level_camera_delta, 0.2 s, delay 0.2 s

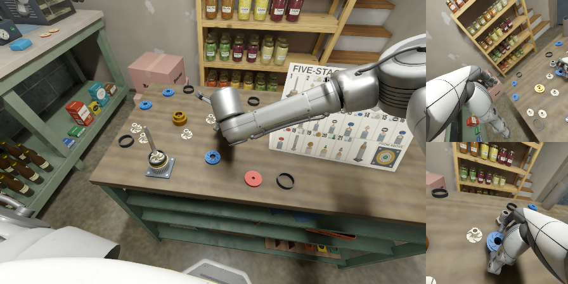R 37 483 507, -25 95 18, 60 0 80, 29, tips 14 19 123, 17 81 124, 7 47 70, -11 45 62. L -325 98 456, 0 100 0, -28 0 -96, 104, tips 9 10 133, 25 -112 135, 6 -113 135, -11 -113 131. Base. Camera 511, 0 76 65, 100 0 0

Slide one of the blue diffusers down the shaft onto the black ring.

R460436463498484500485t501511498i501489497m500501498r500501498 L500500499500500500500
